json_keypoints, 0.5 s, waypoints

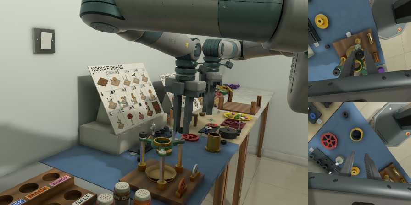R 414 -222 190, -1 0 -100, -61 79 0, 32. L 425 49 182, 0 0 -100, -97 25 0, 26. Base. Camera 151 808 449, 44 -87 -22, -89 -46 5
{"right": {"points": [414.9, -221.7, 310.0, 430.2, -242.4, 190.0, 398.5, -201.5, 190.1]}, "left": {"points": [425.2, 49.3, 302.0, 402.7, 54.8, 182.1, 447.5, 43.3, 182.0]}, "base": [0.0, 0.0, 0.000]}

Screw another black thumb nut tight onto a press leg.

{"right": {"points": [414.9, -222.0, 310.1, 430.2, -242.7, 190.1, 398.5, -201.8, 190.1]}, "left": {"points": [426.3, 49.2, 302.1, 417.9, 43.0, 182.1, 434.2, 55.3, 182.1]}, "base": [-0.1, 0.1, 0.000]}
